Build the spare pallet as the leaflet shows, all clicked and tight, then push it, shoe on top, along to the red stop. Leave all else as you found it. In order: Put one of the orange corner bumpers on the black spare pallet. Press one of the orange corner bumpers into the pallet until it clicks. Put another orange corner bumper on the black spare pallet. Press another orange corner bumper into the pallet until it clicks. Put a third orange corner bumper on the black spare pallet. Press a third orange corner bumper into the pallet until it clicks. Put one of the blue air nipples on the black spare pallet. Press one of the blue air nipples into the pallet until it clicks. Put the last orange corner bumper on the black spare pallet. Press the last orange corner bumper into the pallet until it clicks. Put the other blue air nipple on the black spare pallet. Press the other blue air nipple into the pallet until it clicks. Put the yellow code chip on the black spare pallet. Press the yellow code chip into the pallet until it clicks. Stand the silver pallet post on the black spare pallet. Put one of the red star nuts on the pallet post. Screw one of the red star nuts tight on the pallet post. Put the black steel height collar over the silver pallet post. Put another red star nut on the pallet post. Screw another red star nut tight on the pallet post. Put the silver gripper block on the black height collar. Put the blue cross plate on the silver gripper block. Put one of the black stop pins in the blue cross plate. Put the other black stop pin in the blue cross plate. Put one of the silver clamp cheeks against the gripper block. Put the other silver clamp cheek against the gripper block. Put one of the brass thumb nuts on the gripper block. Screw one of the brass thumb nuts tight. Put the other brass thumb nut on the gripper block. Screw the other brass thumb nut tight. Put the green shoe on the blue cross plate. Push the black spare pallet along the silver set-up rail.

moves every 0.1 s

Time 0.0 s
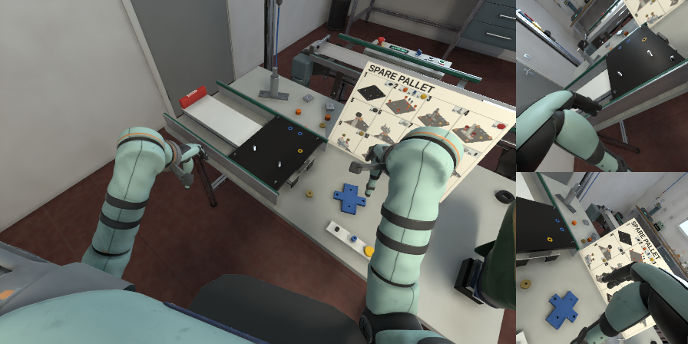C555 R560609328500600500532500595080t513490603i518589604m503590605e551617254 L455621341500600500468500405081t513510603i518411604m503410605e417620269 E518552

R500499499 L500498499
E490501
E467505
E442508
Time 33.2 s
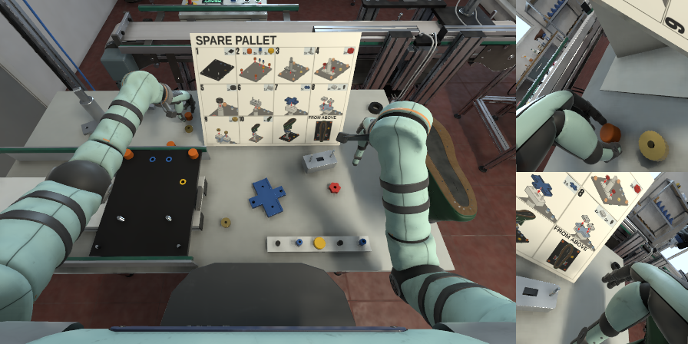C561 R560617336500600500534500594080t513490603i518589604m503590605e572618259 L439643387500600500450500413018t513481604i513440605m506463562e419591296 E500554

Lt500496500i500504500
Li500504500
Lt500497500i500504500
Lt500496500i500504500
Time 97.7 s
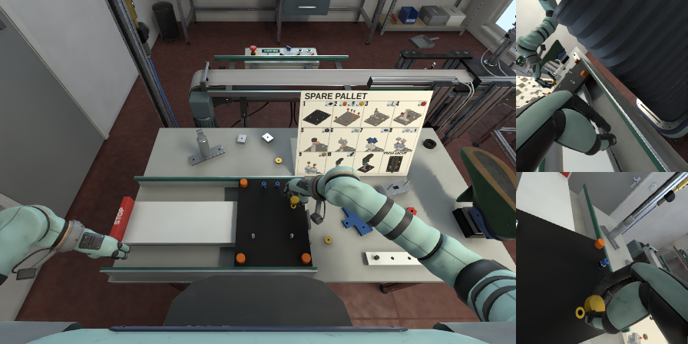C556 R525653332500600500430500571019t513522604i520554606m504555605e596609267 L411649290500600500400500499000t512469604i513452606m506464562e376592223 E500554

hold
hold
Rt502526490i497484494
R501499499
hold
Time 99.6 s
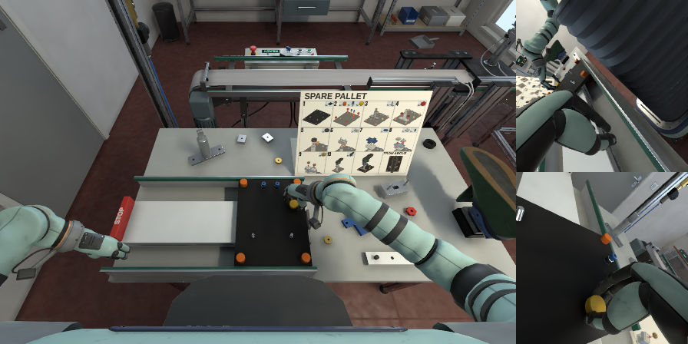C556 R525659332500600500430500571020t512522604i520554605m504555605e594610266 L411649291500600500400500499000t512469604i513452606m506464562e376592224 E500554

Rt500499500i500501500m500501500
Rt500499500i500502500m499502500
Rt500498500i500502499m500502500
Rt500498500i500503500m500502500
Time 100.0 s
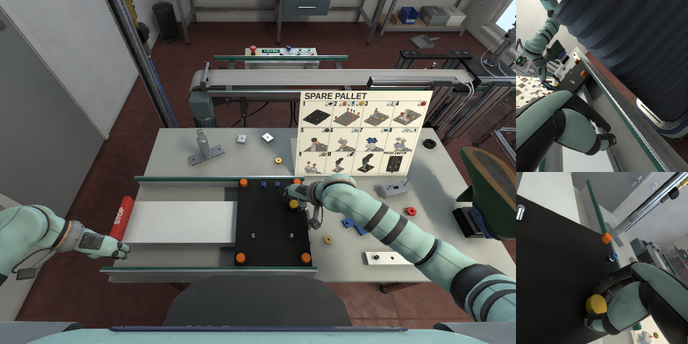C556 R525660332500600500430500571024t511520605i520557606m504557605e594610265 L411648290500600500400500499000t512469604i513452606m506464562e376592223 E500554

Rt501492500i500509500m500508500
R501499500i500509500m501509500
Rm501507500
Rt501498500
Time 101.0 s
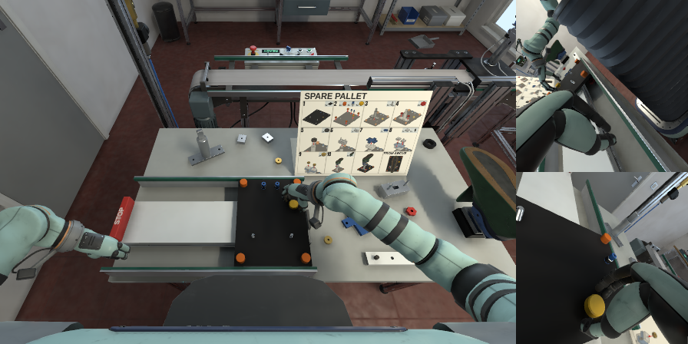C556 R525658332500600500430500571041t513512605i520566606m505566605e595610265 L411648290500600500400500499000t512469604i513452606m506464562e376592223 E500554

R501487500
R501489500
R501493499
hold
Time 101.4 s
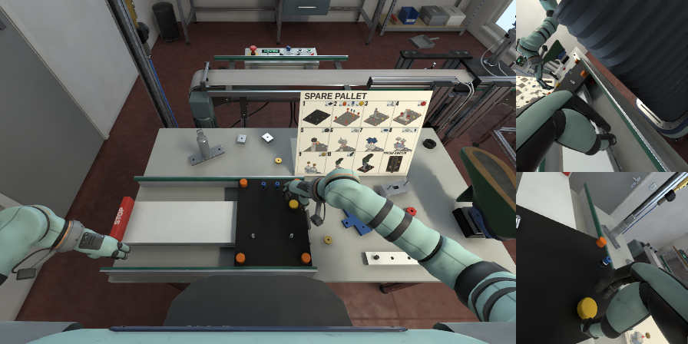C556 R525655332500600500430500571041t513512605i520566606m505566605e596609266 L411648290500600500400500499000t512469604i513452606m506464562e376592223 E500554

hold
Rt500504500i500497500m500497500
Rt500506500i500495500m500495500
Rt500506500i500494500m500495500
Rt500505500i500494500m500495500
Rt500505500i500494500m500495500
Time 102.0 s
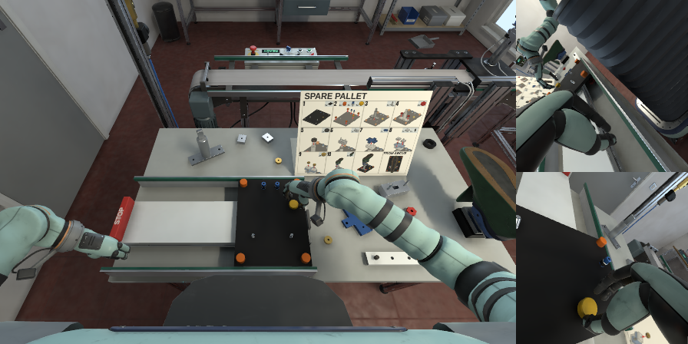C556 R525655332500600500430500571030t513518605i520560606m505561605e596609266 L411648290500600500400500499000t512469604i513452606m506464562e376592223 E500554

Rt500504500i500494500m500495500
Rt500505500i500494500m500495500
Rt500505500i500494500m500495500
Rt500505500i500494500m500495500
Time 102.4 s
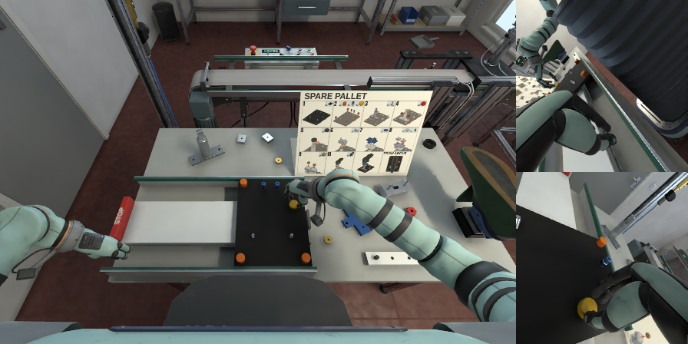C556 R525655332500600500430500571018t513523605i520553606m505555605e596609266 L411648290500600500400500499000t512469604i513452606m506464562e376592223 E500554

Rt500505500i500494500m500495500
Rt500505500m500495500
Rt500502499i500498499m500499499
Rt500505499i499497499m500497499
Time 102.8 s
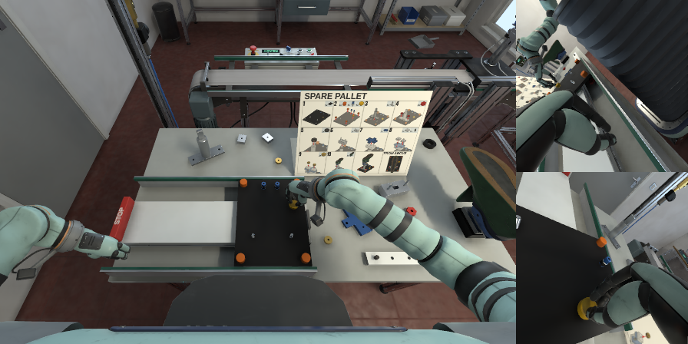C556 R525655332500600500430500571008t513528605i520548606m505550606e596609266 L411648290500600500400500499000t512469604i513452606m506464562e376592223 E500554

Rt500502500i500500499m500498500
Rt500503500i500499500m500498500
Rt500502499i500499500
R501500500t500503499m500499499
R501504500t499499500i500501500m500500501
R501509499m500500501
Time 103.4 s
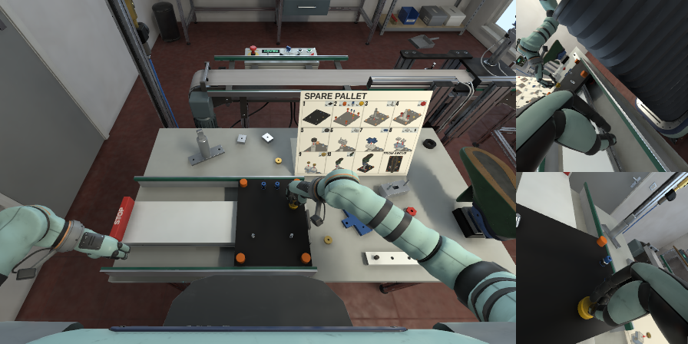C556 R525656332500600500430500571001t513533604i520546605m505548605e595609266 L411648290500600500400500499000t512469604i513452606m506464562e376592223 E500554

R501511499
R501513499
R501511499
Rt501502500i500501500m500499500
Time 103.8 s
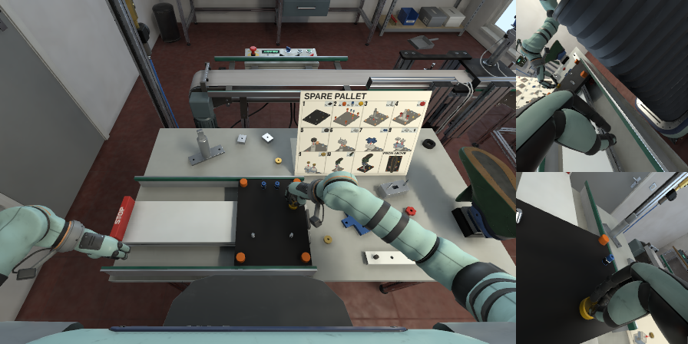C556 R525658333500600501430499571001t512532603i519546604m505546605e595610267 L411649291500600500400500499000t512469604i513452606m506464562e376592224 E500554

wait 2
Lt500501500i500498500m500500501
Lt500509502i500488502m499499508
Lt500522502i500480502m498488529
Lt501529502i503467500m497469540
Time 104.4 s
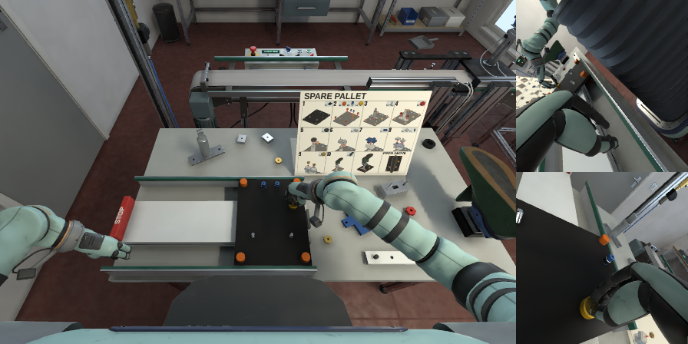C556 R525657333500600501430499571001t512533603i519547604m505546605e595610267 L411648291500600500400500499013t512477606i513442607m505463572e376592224 E500554

Lt501530498i503472497m498452533
Lt501521497i504482497m500456515
Lt500513497i503490498m501473503
Lt500507498
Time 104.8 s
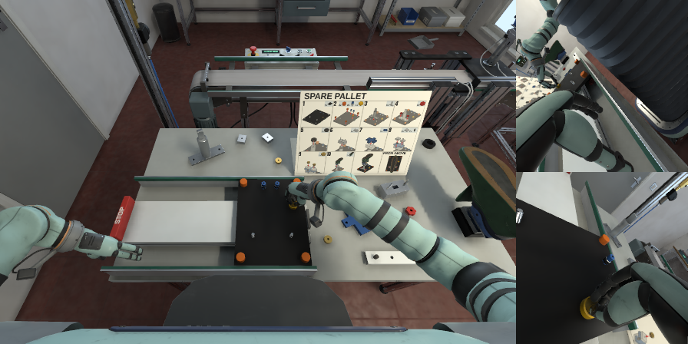C556 R525657333500600501430499571001t512533603i519547604m505546605e595610267 L411648291500600500400500499080t513506604i517414605m503414605e376592224 E500554

hold
Li500499500
hold
hold
hold
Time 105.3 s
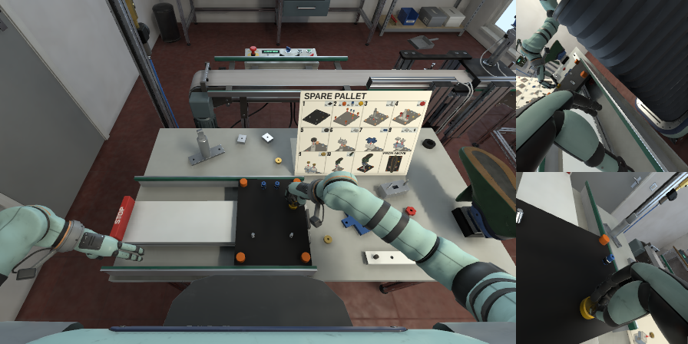C556 R525657333500600501430500571001t512533603i519547604m505546605e595610267 L411648291500600500400500499081t513510603i518411604m504411606e376592224 E500554

R502498500 L505493513500497500500t500493502i500502501m500502500
R505487500499502500500 L509488526500492500500t500488501i500507501m500507500
R520478500500508500500t500497501i501501501m500502501 L513487539500487500500t500485501i500512501m500511500
R537477497500515500500 L517487548500482500500t500488500i500512500m500511500
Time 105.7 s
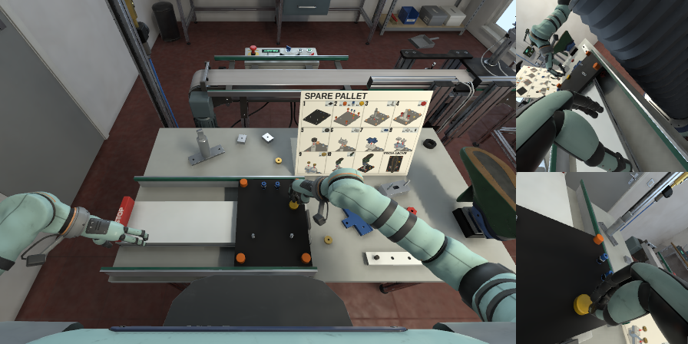C556 R529652331500600500434500575000t513534604i520547605m505546605e598608264 L414645300500600500401500488070t513500605i518418606m504417606e376593230 E500554

R550481495500522500500 L520488551500478500500t499497500i500510500m500511500e509515534
R557486493500528500500 L520489551501474500500t499497500i500504500m500505500e514517532
R558491494501531500500 L520490551501472500500i500503500m500505500e515516531
R556494495501531500500 L519491551501471500500t500495500m500499500e517515532
